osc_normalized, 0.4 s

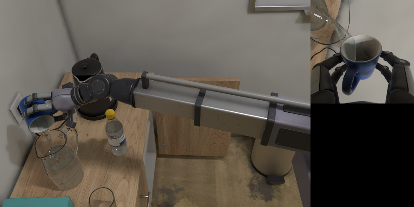R 227 979 1022, -7 92 -39, -44 32 84, 71, tips 19 -45 146, 18 41 146, -18 39 146, -18 -43 146. Camera -369 512 1693, 69 11 -72, 9 -99 -7

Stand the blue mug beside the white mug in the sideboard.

[-0.064, -0.014, 0.030, 0.057, -0.264, 0.114, 0.12, 0.000, 0.000, 0.000, 0.000, 0.000, 0.000, 0.000, 0.000, 0.000, 0.000, 0.000, 0.000]
